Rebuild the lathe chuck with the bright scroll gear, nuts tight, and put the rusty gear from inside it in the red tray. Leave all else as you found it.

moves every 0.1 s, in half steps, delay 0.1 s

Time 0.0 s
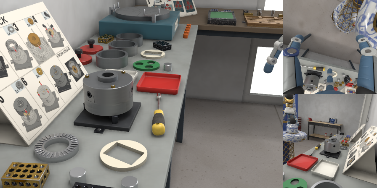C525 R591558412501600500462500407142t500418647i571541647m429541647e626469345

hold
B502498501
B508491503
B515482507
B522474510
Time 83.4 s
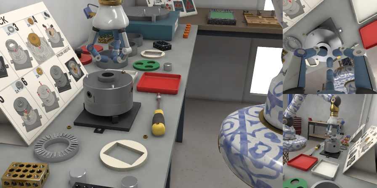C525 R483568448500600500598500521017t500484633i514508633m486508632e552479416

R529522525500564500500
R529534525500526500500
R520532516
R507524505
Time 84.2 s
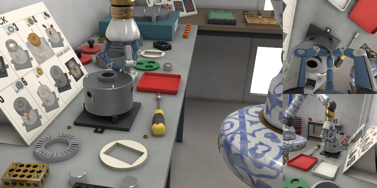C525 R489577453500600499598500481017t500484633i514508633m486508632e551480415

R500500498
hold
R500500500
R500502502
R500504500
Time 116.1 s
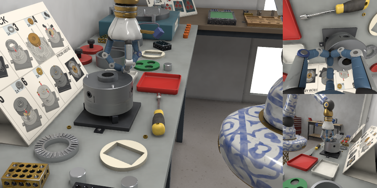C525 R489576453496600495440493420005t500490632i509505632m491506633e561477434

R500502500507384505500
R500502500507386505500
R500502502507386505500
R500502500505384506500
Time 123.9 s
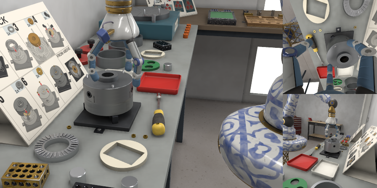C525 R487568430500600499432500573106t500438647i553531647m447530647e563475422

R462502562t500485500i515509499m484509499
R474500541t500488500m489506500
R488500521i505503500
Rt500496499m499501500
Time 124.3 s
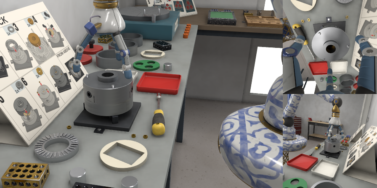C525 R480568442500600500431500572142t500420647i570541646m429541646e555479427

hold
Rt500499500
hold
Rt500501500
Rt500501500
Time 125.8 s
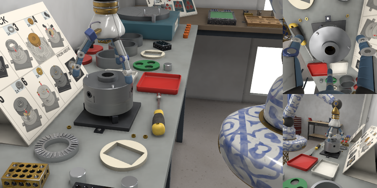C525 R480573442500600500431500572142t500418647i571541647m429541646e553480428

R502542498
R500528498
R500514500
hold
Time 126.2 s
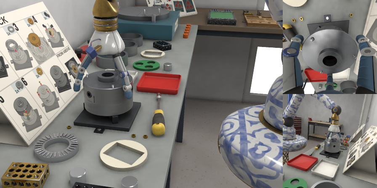C525 R480583442500600500431500572142t500418647i571541647m429541646e550482429

hold
Rt500505500i496497500m505497500
hold
Rt500505500
Rt500504500i497498499m504498500
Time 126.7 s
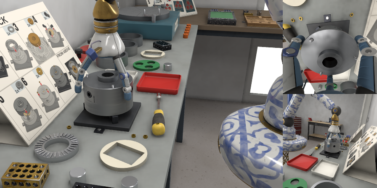C525 R480583442500600500431500572137t500423647i567538647m434538647e550482429

Ri497498500m504497500
Rt500503500i496498500m504497500
Rt500503500i496498500m501499500
Rt500498500i499500500m499500500
Rt500510503i486492503m516491503
Rt500523503i470483502m532481501
Rt500534501i458476498m544475497
Ri458476498m543475497
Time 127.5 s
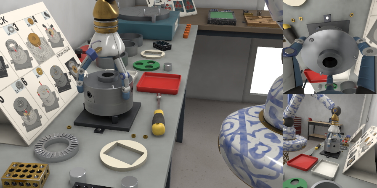C525 R480583442500600500431500572126t500429647i562535647m439535647e550482429

hold
Rt500530501i458475498m543474497
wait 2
R498494500
R498490500
R498480500
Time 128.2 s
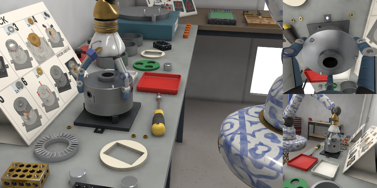C525 R480583442500600501431499572126t500429647i561536647m439536647e550482429

R500472502
R500464502498500500500
R500460500
R500450500
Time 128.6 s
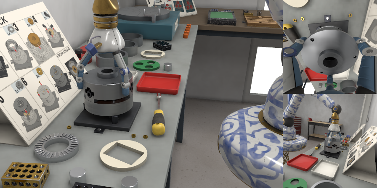C525 R480579442500600500431500572125t500429647i561536647m439536647e551482429

R500450500
R500458500
R500466500
R500464500
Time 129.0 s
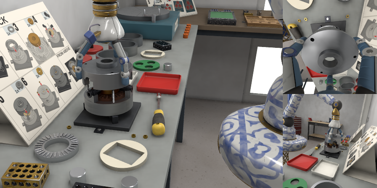C525 R480573442500600500431500572125t500429647i561536647m439536647e553480428

R500462502
R501456514500504500500
R503452528500508500500
R504458544500512500500
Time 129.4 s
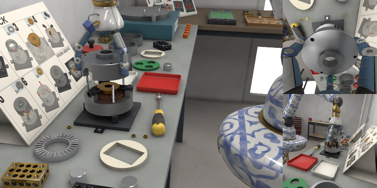C525 R479566444500600500432500574125t500429647i561536647m439536647e555479428

R505470554500514500500
R506478562500514500500
R506482564500512500500
R506486562502512502500
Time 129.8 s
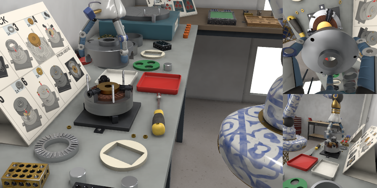C525 R480563456501600499440501580125t500429647i561536647m439536647e555480431

R504488562502512502500
R504486564500512500500
R506486562500510500500
R506486562502510500500
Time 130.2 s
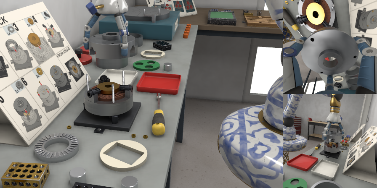C525 R481562472500600499448501586125t500429647i561536647m439536647e552483437

R506486562502512502500
R504488562500512502500
R506490562502512500500
R506496560502512500500
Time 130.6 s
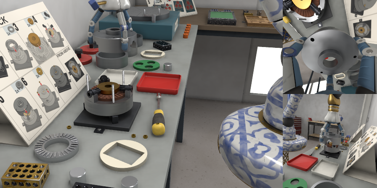C525 R482562484500600499455501589125t500429647i561536647m439536647e550486442

R506504558500512502500
R505516552502514502500
R504526544502516500500
R503538530500516500500
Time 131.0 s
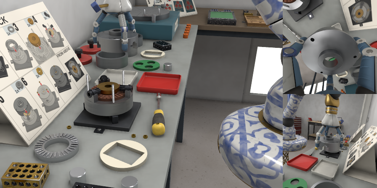C525 R483567497500600500465501594125t500429647i561536647m439536647e547491448

R504544520500514502500
R505548510502512502500
R502548502502510500500
R502548498502510500500
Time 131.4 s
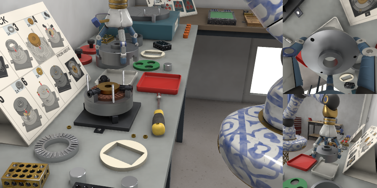C525 R483580501500600499475501597125t500429647i561536647m439536647e544495452

R502542498500510500500
R504524498500506502500
R504508498
R502494498
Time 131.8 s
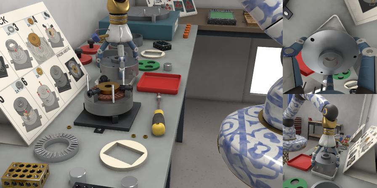C525 R483591501500600499481501598125t500429647i561536647m439536647e541499453

hold
hold
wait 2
R494492501
R486498503502502500500
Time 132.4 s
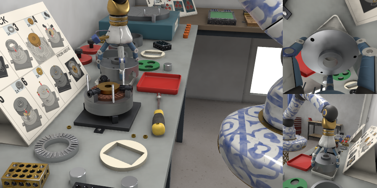C525 R483592501500600500481500598125t500429647i561536647m439536647e541499453

R488502501
R498500500
R502494500500500500500
hold
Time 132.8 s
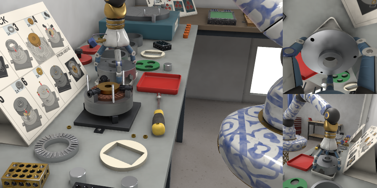C525 R480594501500600500482500598125t500429647i561536647m439536647e539501454

hold
R502492498
R502494498
R502496500
R502500500
R502488500500500500500
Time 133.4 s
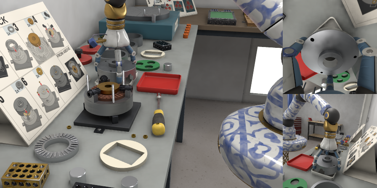C525 R480595501500600501481499598126t500429647i561536647m439536647e538501454

hold
hold
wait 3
R502500500t500519502i474485502m526484501
Rt500503501i496497501m504497501
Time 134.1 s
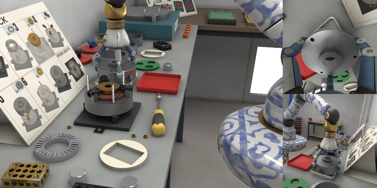C525 R480594501500600501481499598125t500429647i561536647m439536647e539501453

R502498498498500498500t500499500i501500500m499500500
Rt500499500i501501500m499501500
Rt500499500i501500500m499500500
Rt500498501i501501501m498501501
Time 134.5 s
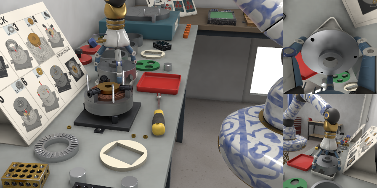C525 R480594501500600500481500598132t500427647i564538647m437537647e538501454

Rt500492500i506503501m493503501
Rt500491499i507504500m493503500
Rt500494499i506503499
Ri501500500
hold
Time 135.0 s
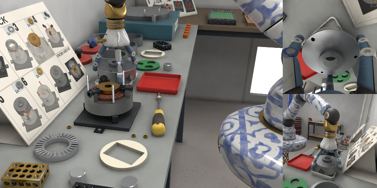C525 R481594501500600500481500598142t500417646i572542647m430541647e538502454

Ri499499500
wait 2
R500486500
R500472500
R500464500
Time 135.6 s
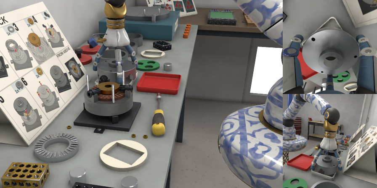C525 R481593501500600500481500598142t500417646i571541647m430541647e539501454

R500462500t500503500i498499500m502499500
R500460500500496500500t500509500i493496500m507496500
R500454500500492500500t500512500i490494500m510495500
R499446494500490500500t500511500i490495500m509495500
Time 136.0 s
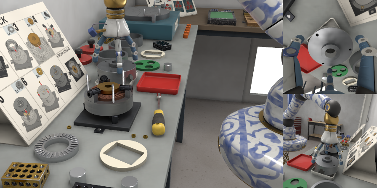C525 R481585501500600500480500598141t500422647i568539647m433539647e540499452

R500442484500488500500t500508500i491495500m509495500
R499444472500486500500t500506500i491495500m509495500
R498450462500486500500t500505500i491494500m509495500
R499462450500486498500t500506500i491494500m509495500
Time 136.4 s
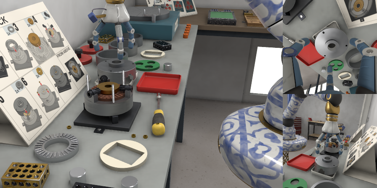C525 R481573498500600501471499596113t500434647i555532647m445532647e544494449

R500474442500486498500t500507500i490494500m509495500
R500484438498486500500t500508500i490495500m509495500
R500492436498488500500t500508500i490495500m509494500
R499496434500488500500t500508500i496498500m503498500
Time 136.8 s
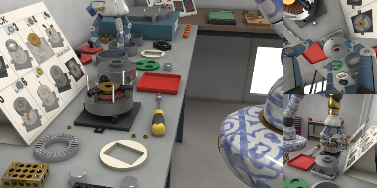C525 R481567485500600501461499592090t500443647i544525647m456526647e547488443

R500496436500488498500t500508500i496498500m504497500
R500496436498488498500t500508500
R500498436498490500500t500504500
R499498434500490500500t500501499m502499499
